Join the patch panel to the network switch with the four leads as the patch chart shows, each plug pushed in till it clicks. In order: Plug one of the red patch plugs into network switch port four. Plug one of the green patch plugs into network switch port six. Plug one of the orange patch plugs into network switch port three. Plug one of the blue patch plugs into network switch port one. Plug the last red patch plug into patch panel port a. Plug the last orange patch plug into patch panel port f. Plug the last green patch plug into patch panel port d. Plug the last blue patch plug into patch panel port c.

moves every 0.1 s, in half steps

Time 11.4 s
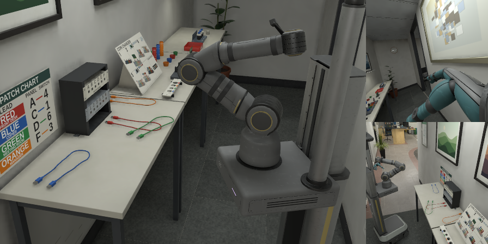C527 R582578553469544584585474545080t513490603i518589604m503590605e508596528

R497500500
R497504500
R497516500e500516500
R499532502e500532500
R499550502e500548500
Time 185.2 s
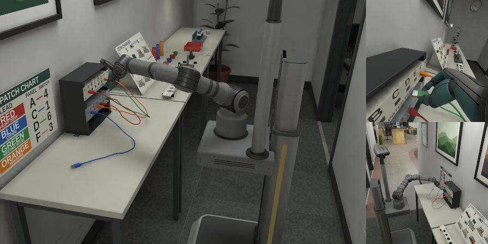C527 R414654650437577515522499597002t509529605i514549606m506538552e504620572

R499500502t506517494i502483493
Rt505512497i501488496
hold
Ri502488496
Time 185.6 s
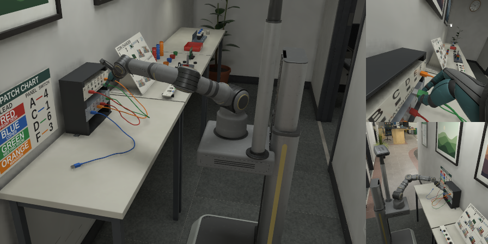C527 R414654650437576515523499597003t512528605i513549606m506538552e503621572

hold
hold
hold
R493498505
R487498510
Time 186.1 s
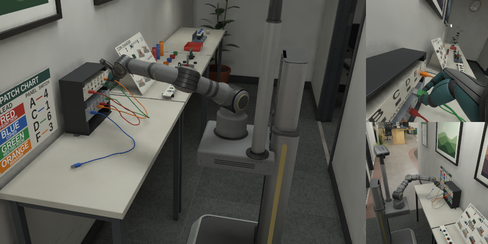C527 R413654650437576515523499597003t512528605i513549606m506538552e503621572

R483498512
R483498509
R484498508
R485498506
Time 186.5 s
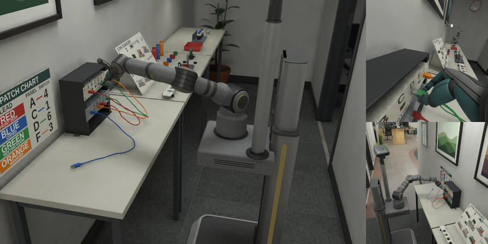C527 R410654652437577515523499597003t512528605i513549606m506538552e501622575

hold
hold
Rt502514496i502486495
Rt503516495i503484494
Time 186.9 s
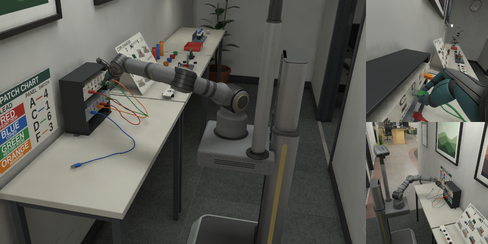C527 R410654652437577515523499597003t511528605i513549606m506538552e500622576

Rt503518494i503482493
Rt503520493i503481492
Rt504522492i504479491
Rt504523491i502477489
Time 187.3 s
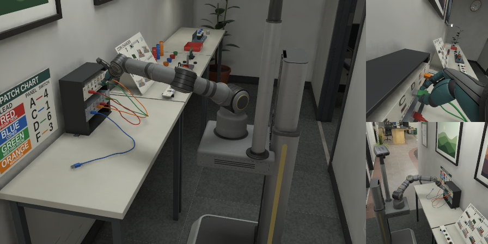C527 R410654652437577515523500597001t510530605i518549607m506538552e500622576

hold
Rt506522491
Rt506516494i501483493
Rt506512496i501487495
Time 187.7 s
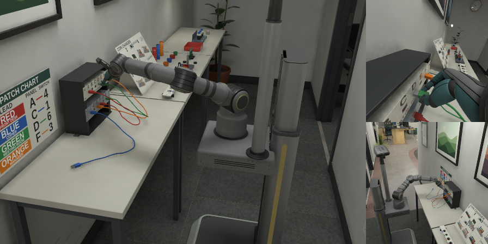C527 R409654652437576515522499597002t509528605i513549606m506538552e500622576

R498500499t507517494i503483493
R497500498
R495500496t506519493i502482492
R490500497t505522492i499478490
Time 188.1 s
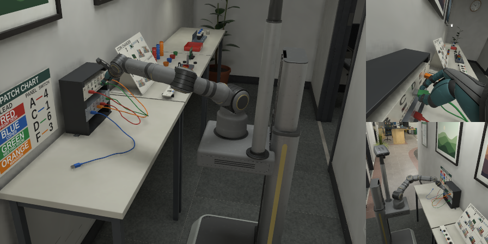C527 R410654652438577515523500597001t511530604i523549606m506538552e500623576

R485500496t505524490i497474487
R484502498t504521491i496480490
R487502497t506511496i499481491
R488502498t505511496i501482492
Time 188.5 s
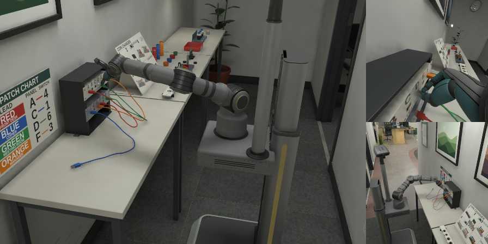C527 R408654651437577515523499597000t508536602i514549606m506538552e499623576

R486504499t507514494i503478490
R484502500t508517492i504475487
R482502501t509519491i504472485
R482504501t510521489i505469483
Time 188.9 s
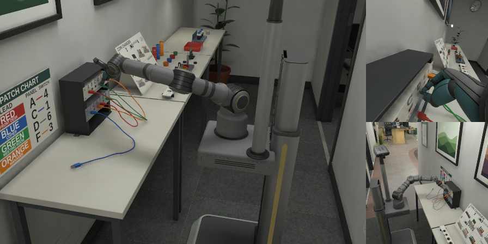C527 R406654651437577515523499597000t503538601i514549606m506538552e499624577

Rt512523488i506467481
hold
R487504500t514522489
R488504498
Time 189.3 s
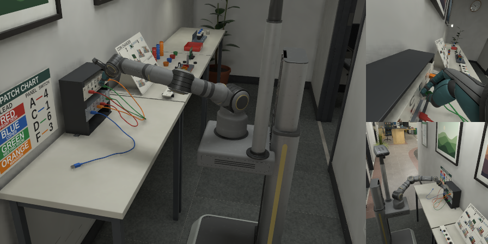C527 R405654651438577515523499597000t498543598i516539603m506538552e498625578

hold
R494500495499498502500t514514493i504483488
Rt512511496i500500501
Rt511510496i499504504
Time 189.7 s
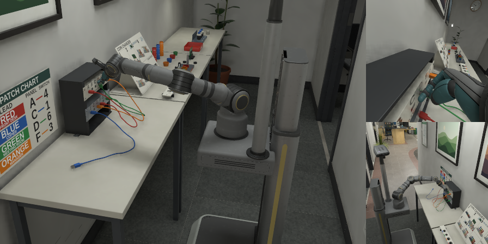C527 R406654651438577515523500597000t504550596i519520592m506540552e498625578

Ri499502503
Ri500499500
R489502501
Rt508505498i500502501m500499499
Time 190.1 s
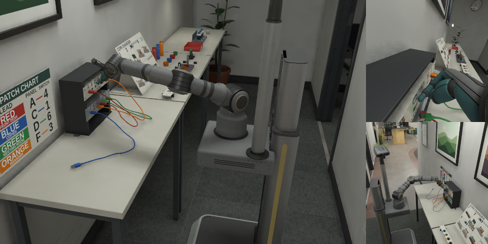C527 R405655651437577515523500597000t509550597i518520593m506540553e498625578

Rt505500501i498509505m500500499
Rt502496502i498513508m500501499
R502500504t501491504i498518510m500499501
R506498505t500482505i499525511m500498503
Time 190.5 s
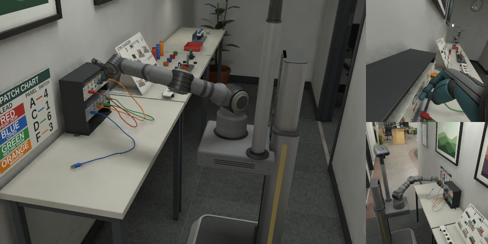C527 R405654651437576515522500597000t508545599i517528597m506540553e498625578

Rt499476505i498531510m500496508
R503500505t504478504i498530508m500498507
R514502501t505485503i498524505
R531502499i498518502m500500503
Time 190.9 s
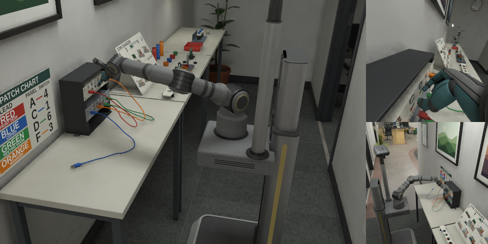C527 R407654651437576515522500597012t511522604i514557606m506537560e499624578

R542504498i497512501
R545502495i499499500
R534502496t501500500i500495500
R517500498498500499500t501501500i500494499
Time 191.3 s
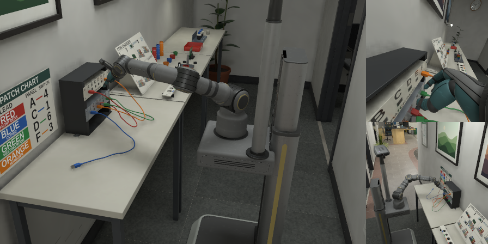C527 R413655650437576515522500597014t512521604i513559606m506537562e503621573

hold
hold
R500500503
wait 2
R515516497500488503500
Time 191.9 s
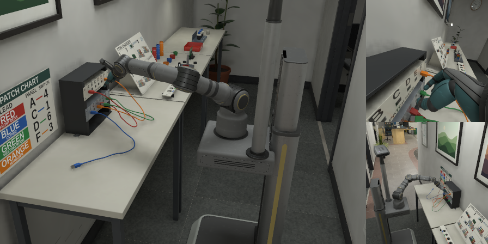C527 R413655650437577514522500597012t513522604i513557605m506537562e503621572

R527536491500478503500
R536554487500468503500
R530562491502468501500
R518560494502470501500
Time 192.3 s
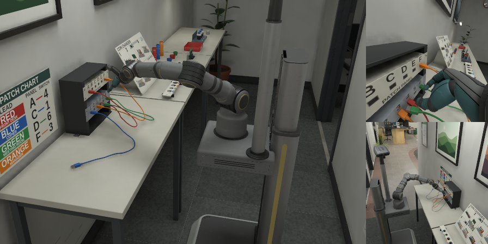C527 R418662648435576505508500600012t513522604i513557605m506537562e509614571

R507554495500476500500
R500534497499484502500
hold
hold
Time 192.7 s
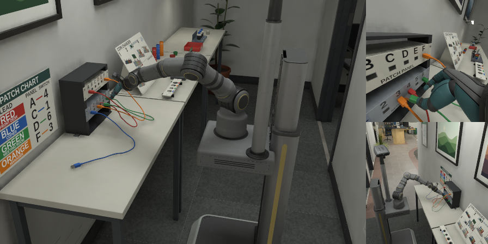C527 R418669647434575498496500600012t513522604i513557605m506537562e510609576

R499500502
hold
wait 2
R521514506500498500500t500501500i500498500
R543530511
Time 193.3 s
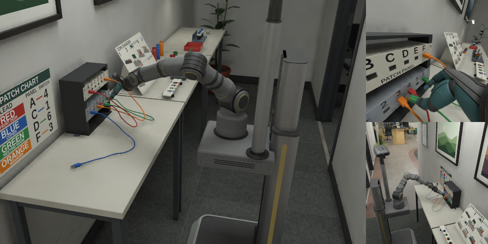C527 R419669647434575497496500600012t513522604i513557605m506537562e510608577

R559544516501498498500t501506499i501494499m500500499
R557548515t500499500i500499500m499500500
R538548510500498497500t500504499i500496499
R517546508t500499501i500501501
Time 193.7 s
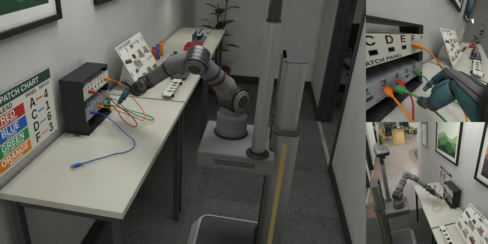C527 R428677649434575497495500600008t513524604i513553605m505537562e513604581

R496542505t500502500i500498500
R488536503t501507498i501493498m500500498
R489524501t500499500i500501500m500500501
hold
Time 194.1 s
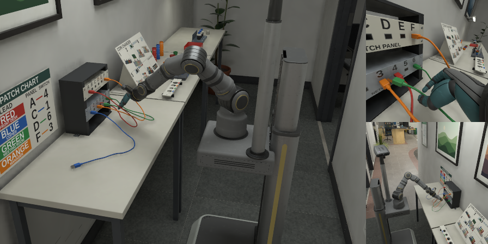C527 R427683650435576496495500600002t513528603i514549604m505537561e510605583

hold
hold
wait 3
Rt500504500i500496500
R500500500
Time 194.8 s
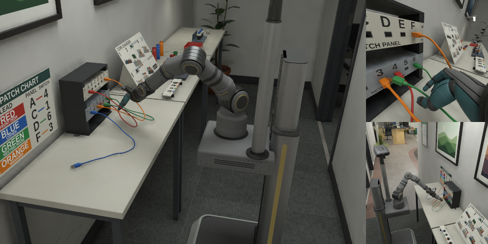C527 R427684650435576496495500600007t513525604i513553605m505537563e510606583

Ri500496500
Rt500503500i500495500
R499500502t500503500
Rt500503500i501495500
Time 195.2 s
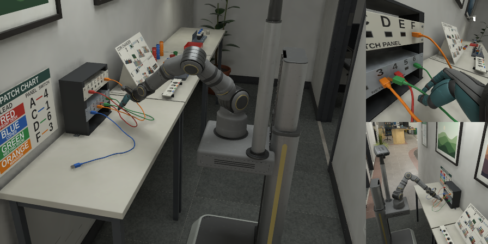C527 R427684650435576496495500600000t513529604i513547605m505537563e510606583

Rt500503501i501495500
Rt500503501
Rt500504500i501495499
Rt500507499i501494498
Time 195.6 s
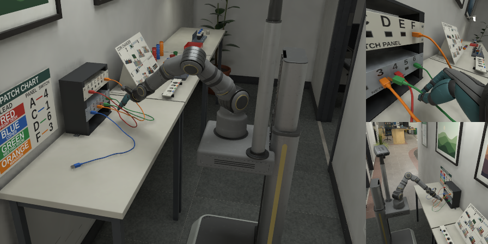C527 R426684650435576496495500600000t513531605i514544606m505537563e509606583

Rt500507499
Ri500498499
Rt500507498i501493498m500500499
Rt501511496i502487496m500500497
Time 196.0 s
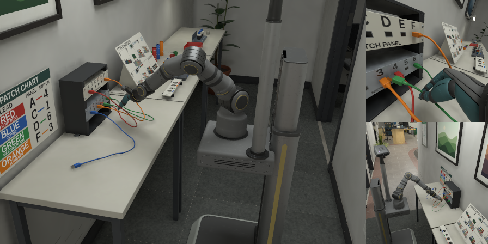C527 R426684650435576496495500600000t513534605i514545606m505537563e509606583

Rt501513494i502484493
Ri502485494m500500497
Rt500513495m500500497
hold
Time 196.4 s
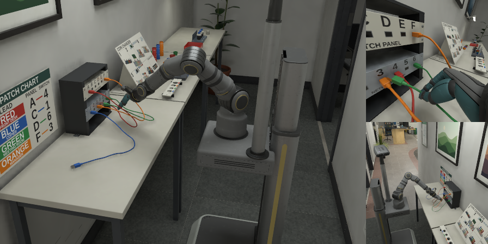C527 R426684650435576496495500600000t513534605i514542605m505537559e509606583

Rm500500497
hold
Rm501500498
Rm501500498
Rm500500498
Rm500500498
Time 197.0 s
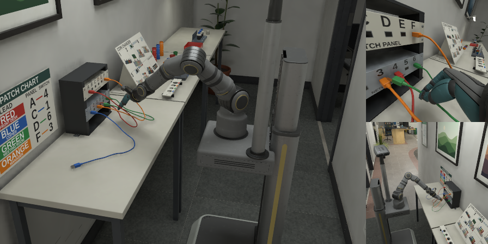C527 R426684650435576496495500600000t513534605i514542605m505537554e509606583

Rm500501498
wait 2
R508478499
R520458498500498500500
R539440493500488500500
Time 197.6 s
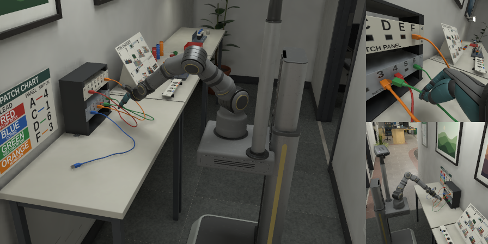C527 R427681649435576496494500600000t513534605i514542605m506538553e511604582

R556440491500478500500
R574452490498462499500
R584464485500450497500
R578472482501448498500
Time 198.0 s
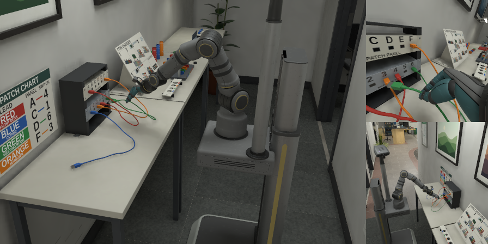C527 R439674647437576485477501597000t513534605i514542605m506538553e528591596

R561474482503452502500
R546482480502458501500
R541492477501460498500
R546506468501452496500
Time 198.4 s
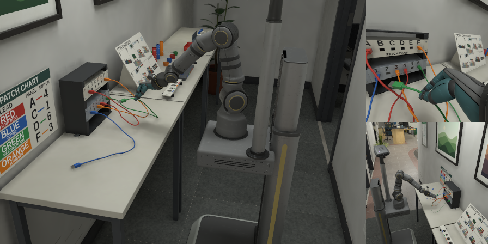C527 R448670644442576470453499588000t513534605i514542605m506538553e542586606

R552516460501442496500
R554528448501434496500
R550538443501432496500
R546548439501434496500e455508490
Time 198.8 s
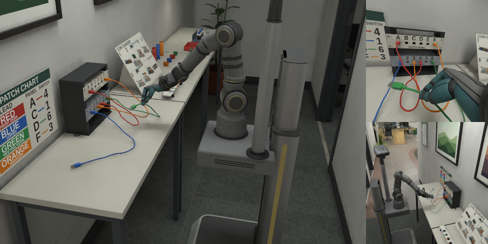C527 R457673635457578454426499567000t513534605i514542605m506538553e544586607

R538560439501438496500e422516476
R522572443502448497500e393530458
R509580453504464498500e378544452
R499582469504478498500e379556453
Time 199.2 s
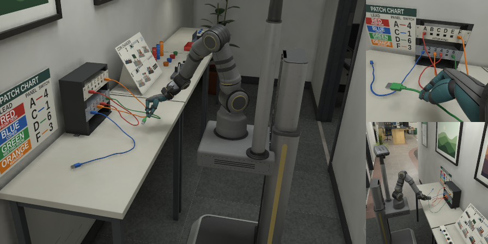C527 R463685625475579444409500541000t513535605i514542605m506538553e529590602

R496576482503488500500e393560458
R498564496e411560468
R500552503e427556473
R503544510e439554477
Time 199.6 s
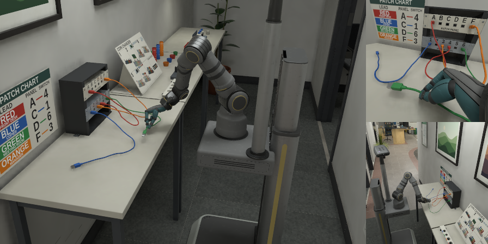C527 R462696623478580444407500536000t513535605i514542605m506538553e513600596

R503538510e446552481
R501526508e464538487
hold
hold
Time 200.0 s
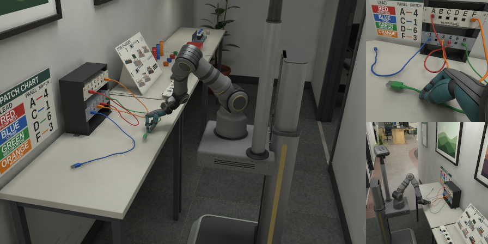C527 R463701624478580444407500536000t513535605i514542605m506538553e506607593

hold
hold
hold
hold
